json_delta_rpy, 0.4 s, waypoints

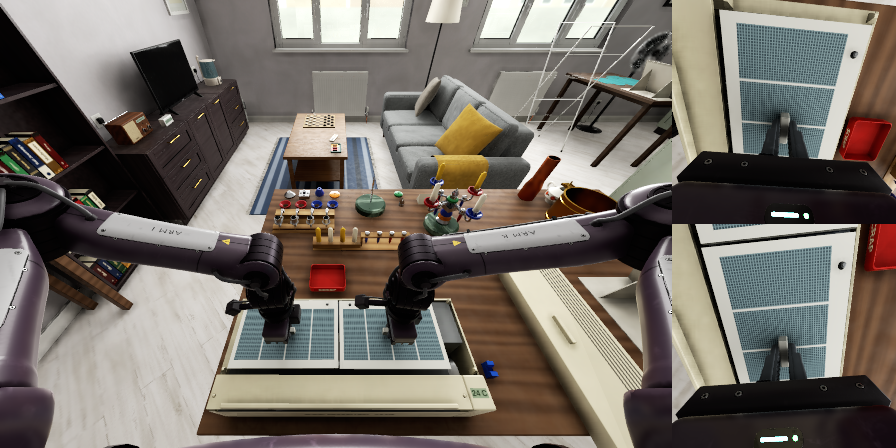R 347 -140 158, 0 0 -100, 100 0 0, 11. L 349 125 159, 0 0 -100, 100 0 0, 11. Base. Head 0 45. Camera 137 0 754, 70 0 -71, 0 -100 0

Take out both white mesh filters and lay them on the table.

{"right": {"position": {"x": 2.3, "y": 0.0, "z": 13.3}, "rotation": {"roll": 0.0, "pitch": -0.1, "yaw": 0.0}, "grip": 0.00}, "left": {"position": {"x": 1.2, "y": 1.0, "z": 14.3}, "rotation": {"roll": 0.0, "pitch": -0.4, "yaw": -0.5}, "grip": 0.00}, "base": {"forward": 0.1, "left": -0.2, "turn_left": 0.0}}
